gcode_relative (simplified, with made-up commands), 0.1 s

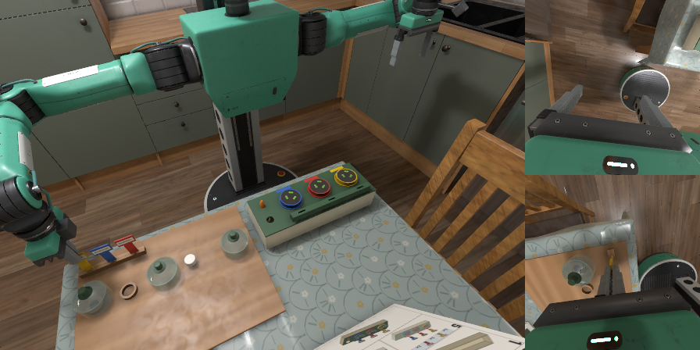R 441 -607 88, 0 0 -100, -100 3 0, 2. L 338 441 286, 0 1 -100, 0 -100 -1, 110. Camera 913 -303 635, -66 26 -71, 42 91 -6

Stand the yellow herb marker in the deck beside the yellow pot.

T1 G91 G1 X0.0 Y0.1 Z3.5 A0.0 B0.0 C0.0 S0.0
